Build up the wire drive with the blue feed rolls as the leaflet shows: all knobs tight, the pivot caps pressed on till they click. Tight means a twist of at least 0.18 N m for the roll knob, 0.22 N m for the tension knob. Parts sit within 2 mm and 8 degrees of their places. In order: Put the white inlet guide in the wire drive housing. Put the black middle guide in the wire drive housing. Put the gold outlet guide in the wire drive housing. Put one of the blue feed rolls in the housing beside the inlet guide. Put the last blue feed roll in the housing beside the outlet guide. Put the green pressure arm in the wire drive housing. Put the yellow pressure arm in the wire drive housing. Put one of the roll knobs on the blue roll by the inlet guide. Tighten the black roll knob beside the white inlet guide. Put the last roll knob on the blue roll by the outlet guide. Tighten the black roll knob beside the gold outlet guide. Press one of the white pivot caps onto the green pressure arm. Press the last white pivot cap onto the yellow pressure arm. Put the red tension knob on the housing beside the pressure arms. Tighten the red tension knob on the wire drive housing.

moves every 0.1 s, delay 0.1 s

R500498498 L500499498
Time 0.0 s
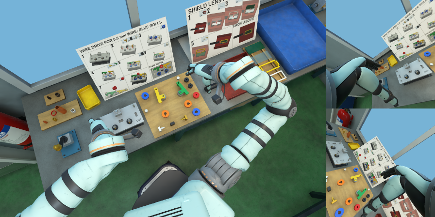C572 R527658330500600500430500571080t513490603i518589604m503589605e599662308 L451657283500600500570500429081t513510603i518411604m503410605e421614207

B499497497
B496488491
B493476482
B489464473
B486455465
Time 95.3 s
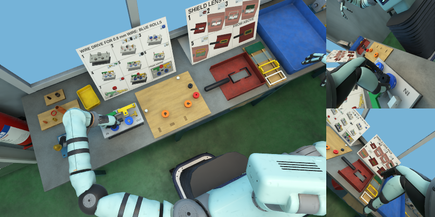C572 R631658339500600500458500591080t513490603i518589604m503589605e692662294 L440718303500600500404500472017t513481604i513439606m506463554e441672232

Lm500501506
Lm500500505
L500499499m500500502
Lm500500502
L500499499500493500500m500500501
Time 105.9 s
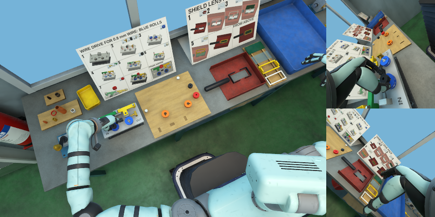C572 R631658339501600500458500591080t513490603i518589604m503589605e692662294 L440718303500600499438499422016t514480604i513441605m506463553e440670218

L501499499501445500500t500502500i500501500m500501503
L501498500500447500500t499502500i500499500m500501505
L502498500500448500500
L501499500501447500500
L500498500501446501500
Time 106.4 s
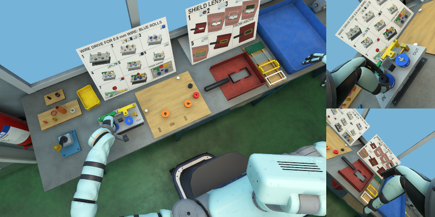C572 R632658339500600500458500591080t513490603i518589604m503589605e692662294 L440718303501600498533498406016t514481604i513441605m506464557e441661208

L500497499501445501500t499500500m500500502e499501531
L500497500501445501500i500499500m500500503
L500498500500445501500
L500498500499446502500m500500502
L500497499498458502500m500500502
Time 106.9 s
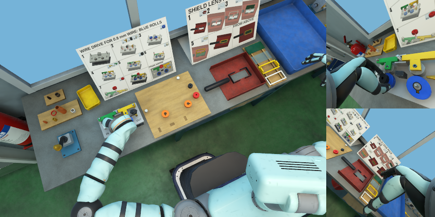C572 R631658339500600500458500591080t513490603i518589604m503589605e692662294 L440718303502600501598498479017t513482604i513440605m506464560e441662223

L500497499499472502500
L500498499499480501500
L501498499499482500500e507488519
Re500497499 L502500499499482500500e515468523
L501499499500483500500t500499500e524452527
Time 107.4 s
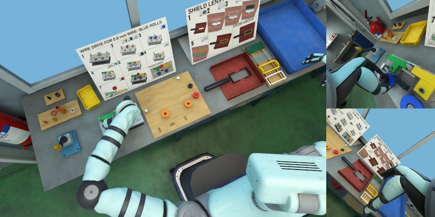C572 R631657339500600500458500591080t513490603i518589604m503589605e692662294 L440718303501600500596499528017t513482604i513440605m506464562e444658238

L499496499500488501500t500496500i500499500e520464519
L498495499500495501500e509486508
L499498498t500496500
Lt500497500i500499500
Lt499497500
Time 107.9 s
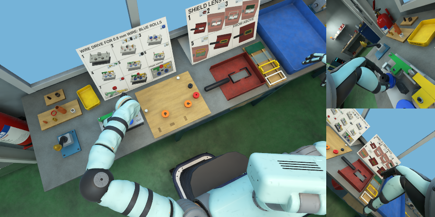C572 R632658339500600500458500591080t513490603i518589604m503589605e692662294 L440718303500600500591500541013t513477604i513439605m506464562e451644245

Lt499497500
Lt499500500i500501500
Lt500495499i500506500m500500499
Lt501490497i501511498m500500497
Lt502486495i502514496
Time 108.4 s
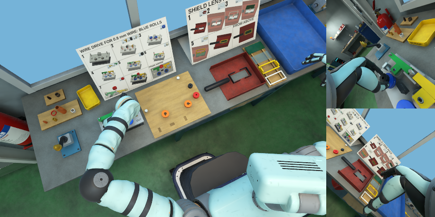C572 R632658339500600500458500591080t513490603i518589604m503589605e692662294 L440718303500600500591500541010t513475604i513441605m506464561e451644245

Lt501487496i502512497m500500497
L499499498500501500500t501485495i502513496m500500497
L499499499500518500500i501513497
L500499499500540500500m500500497
L499499498501551500500
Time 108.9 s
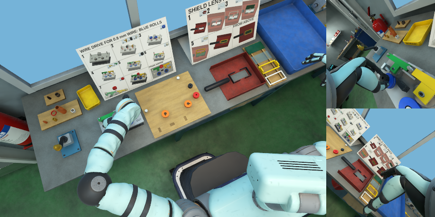C572 R632658339500600500458500591080t513490603i518589604m503589605e692662294 L440718303500600499597500522008t513474604i513443605m506464557e450645242

L499499498501554499500
L499499499501555499500m500500498
L499499500501555500500
L499499500501555500500
L500500499501555499500m500499499
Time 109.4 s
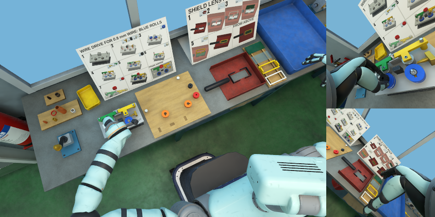C572 R632657339500600500458500591080t513490603i518589604m503589605e692662294 L440718303500600499570499429008t513474604i512443605m506464554e443652218

L500500499501551499500
L499499500501547499500
L499499501501547499500
L499499501501549499500
L500499501501551499500
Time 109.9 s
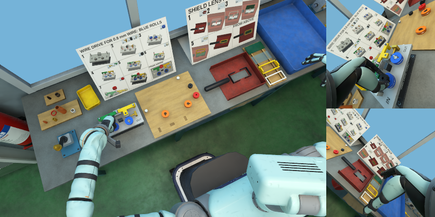C572 R632658339500600500458500591080t513490603i518589604m503589605e692662294 L440718302500600498484498401009t514474604i512443605m506463553e443655210

L501499501501553499500
L502499501501554499500
L503498502501553499500e498532542
L502498502500544499500t500491497i502508498e500541539
L502499500500525499500t499497500i500501500
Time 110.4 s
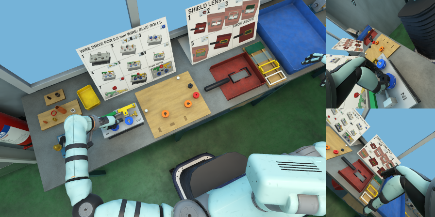C572 R631658339501600500458500591080t513490603i518589604m503589605e692662294 L440718303500600500409500458009t514475604i513444605m506463553e441665225

L502500500500510500500t499500500i499499500e502513510
Lt499501500i499498500
Lt499501499i500497500
L501499500
Li501500500
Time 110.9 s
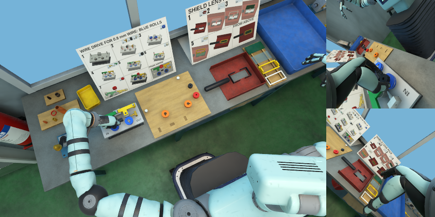C572 R631658339500600500458500591080t513490603i518589604m503589605e692662294 L440718303500600500404500472014t514478604i512441605m506463553e441673231

L501498499500492499500i500501500
L501498499500471500500
L501499498500453500500
L501498498500447500500t500498500
L501498498500446500500
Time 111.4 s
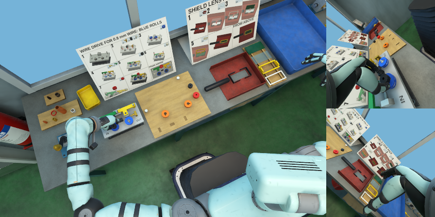C572 R631658339500600500458500591080t513490603i518589604m503589605e692662294 L440718303500600499429499430014t513479604i512441605m506463553e440671221

L501498499501445500500t501497500
L501498499501446500500t501499500
L502498500501447500500
L502498500501448500500
L500498500501447500500
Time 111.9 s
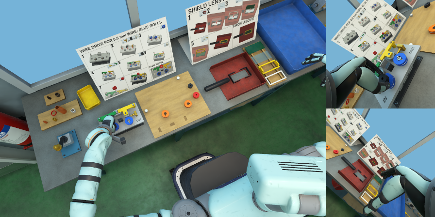C572 R632658339500600500458500591080t513490603i518589604m503589605e692662294 L440718303501600498522498402013t514478604i512441605m506463553e441661208

L499498500501445501500
L500497500500445502500t500502500m500500501e499502535
L500497500500445501500
L500498500500446501500
L500498499499450502500t499501500m500501503
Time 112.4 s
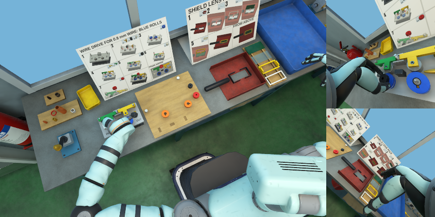C572 R631658339501600500458500591080t513490603i518589604m503589605e692662294 L440718303502600501595498467014t514479604i512441605m506463554e441662221

L501497499499463502500t499501500i500499500m500500505
L501498499499476501500m500500505
L500498499499481501500
Re500500500 L501499499499483500500e510482520
L502500499499483499500t500501500e519460525
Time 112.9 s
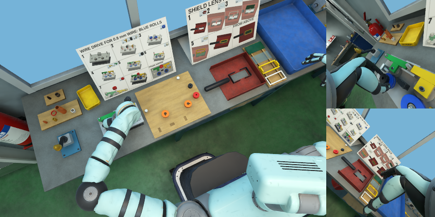C572 R632658339500600500458500591080t513490603i518589604m503589605e692662294 L440718303501600500597499524016t513480604i512440605m506463559e444660236

L500498499500484500500t500497500i501503500m499500503e524453524
L498495499500490501500i501500500
hold
Lt500497500i500499500m500500501
hold
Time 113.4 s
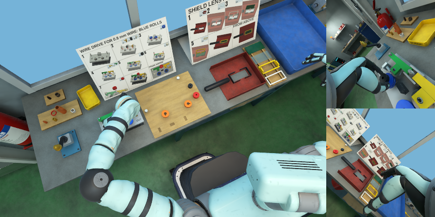C572 R632658339500600500458500591080t513490603i518589604m503589605e692662294 L440718303500600500591500541013t513477604i513440605m505463562e451645245

Lt499497500
Lt500501500i500501500
Lt500496499i500506499m500500499
Lt501491498i501511498m500500497
Lt501485496i502515496
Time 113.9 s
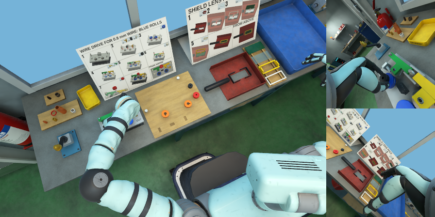C572 R632658339500600500458500591080t513490603i518589604m503589605e692662294 L440718303501600500591500541010t513476604i513442605m505463562e451645245

L500499498500507500500m500500497
L500499498501527500500t501485495i502514496m500500497
L499499499501546500500i501514496
L499499499501553500500m500500497e485511457
L499499499501554500500
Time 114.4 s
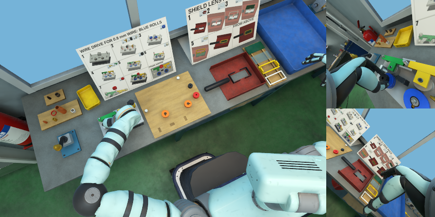C572 R632658339500600500458500591080t513490603i518589604m503589605e692662294 L440718303501600500600499495008t513474604i513443605m505463557e447648235

L499499499501554500500
L500499499501555500500m500500498
L500499499500555500500
L500499499500553499500
L500499500501550499500m500499499
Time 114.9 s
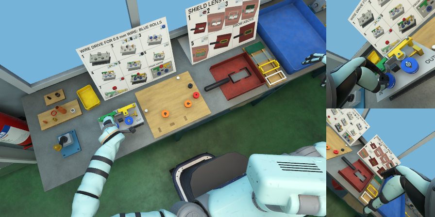C572 R631658339500600500458500591080t513490603i518589604m503589605e692662294 L440718302500600498547498412008t513474604i512443605m505463554e443652213

L499499500502547499500
L499499500501547499500
L500499501501550499500
L500499501501552499500
L501499501501554499500
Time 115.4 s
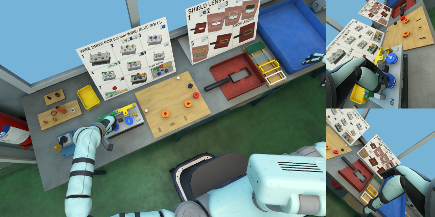C572 R632658339500600500458500591080t513490603i518589604m503589605e692662294 L440718302499600499458499409009t514475604i512444605m505462553e442656212

Re500500500 L502498501501554499500e497524540
L503498502500552499500t499487496i502512497e499539543
L502499501500537499500t499494499i501505499e501538532
L501500500500517500500t500499500i500499500
L502499499499504500500t499500500i500498500
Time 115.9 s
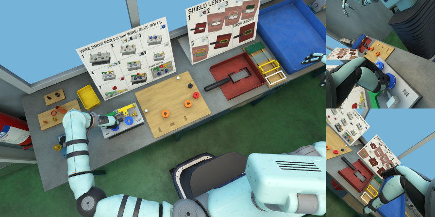C572 R631657339501600500458500591080t513490603i518589604m503589605e692662294 L439718303501600501405501470010t515476604i513444605m505462553e441671230

L502499499499498500500t499501500i500498500
L501499500499483500500i500498500
L501499500499463500500i500499500
L501499499500452500500t500499499i500501500
L501498498501447500500i500501500
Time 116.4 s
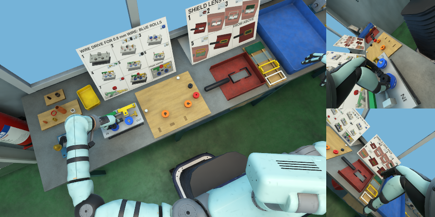C572 R631658339501600500458500591080t513490603i518589604m503589605e692662294 L440718303500600499421499439014t514479605i513441605m505462553e440670224

L501498498501446500500
L501498498501446500500t501498499
L501498499501447500500t500499500
L502498500501448499500
L502499500500447500500
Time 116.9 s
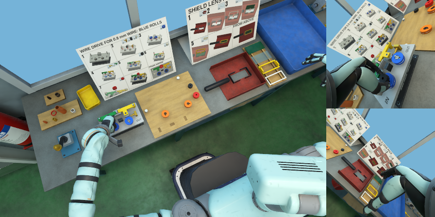C572 R632658339500600500458500591080t513490603i518589604m503589605e692662294 L440718303500600499509499400013t514478604i513442605m505462553e441661208

L500498500500446501500
L499497500501445501500
L499498499501445501500
L500498499500445501500
L500498500499445501500e505497550
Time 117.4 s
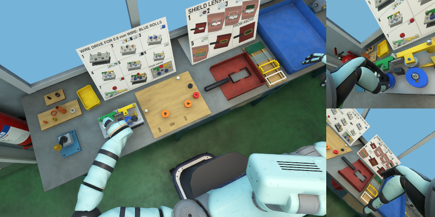C572 R631658339501600500458500591080t513490603i518589604m503589605e692662294 L440718303502600501590498456013t514478604i513441605m505462553e441662218

Re499501502 L500498500498455502500
L501497499498469502500
L500498499499477501500
Re500499500 L501498499499479500500i500502499e509484522
L502500499499480500500t499501500i500499500m500501502e519461527
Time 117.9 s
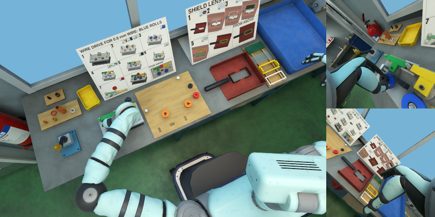C572 R632658339501600500458500591080t513490603i518589604m503589605e692662294 L440718303501600501598499521013t514478604i513441605m505462553e443660235

L501498499500484501500t499497501m500501509e521458524
L499495499500490501500i500498501m500501509e515474515
Lt499496500e508488508
Lt499495500
L499499498500500500500t500497500
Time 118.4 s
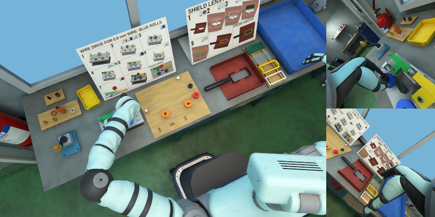C572 R632658339500600500458500591080t513490603i518589604m503589605e692662294 L440718303501600500591499541011t513475605i512438606m505464562e451645244

Lt501494498i501507498m500500499
Lt501488496i501513497m500500498
Lt501483494i502517496m500500497
Li502514496m500500497
L499499499500514500500m500500497
